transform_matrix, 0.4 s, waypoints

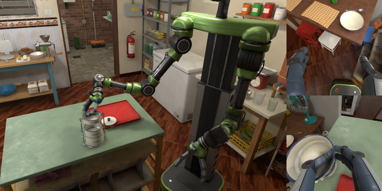R 685 -479 1075, 78 6 -63, 8 -100 0, 0, tips 0 -7 144, 12 6 145, -12 7 146. L 587 206 1001, 56 5 -82, 0 -100 -6, 126, tips 0 75 145, 12 -74 147, -12 -74 147. Base. Camera 1281 497 1814, -66 -57 -48, -66 75 2
right matrix: 0.627 0.076 0.775 0.685 0.049 -0.997 0.058 -0.479 0.777 0.001 -0.629 1.075; gripper: 0.000; thumb: 0.000 -0.007 0.144; index: 0.012 0.006 0.145; middle: -0.012 0.007 0.146
left matrix: 0.826 0.000 0.564 0.587 -0.033 -0.998 0.049 0.206 0.563 -0.059 -0.824 1.001; gripper: 0.126; thumb: 0.000 0.075 0.145; index: 0.012 -0.074 0.147; middle: -0.012 -0.074 0.147
base: 0.000 0.000 0.000

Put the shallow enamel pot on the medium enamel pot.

right matrix: 0.628 0.074 0.775 0.685 0.047 -0.997 0.057 -0.479 0.777 0.001 -0.629 1.035; thumb: 0.000 0.019 0.128; index: 0.012 -0.015 0.134; middle: -0.012 -0.019 0.131
left matrix: 0.828 0.001 0.561 0.586 -0.033 -0.998 0.050 0.207 0.560 -0.060 -0.826 1.001
